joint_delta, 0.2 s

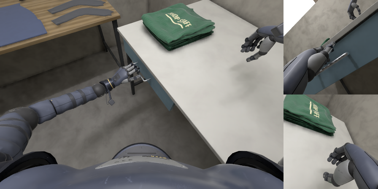R joints 59 91 -49 121 73 -63 35, 479 -401 928, 9 0 -100, 100 -1 9, 30, tips 15 25 124, 21 69 125, 4 70 125, -12 70 121, -28 72 109. L joints 39 37 -76 79 25 35 25, 552 28 700, 43 -75 -50, -25 44 -86, 0, tips 64 -96 80, 23 -81 105, 5 -84 111, -13 -78 106, -31 -71 109. Torso joints 557. Base. Head 0 60. Camera 117 0 1251, 50 0 -87, 0 -100 0

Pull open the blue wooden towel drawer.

R499499499498500501499500t500500500l500500500 L505477499478498497501500t499500499m500500500r500500500l500498501 B500500500
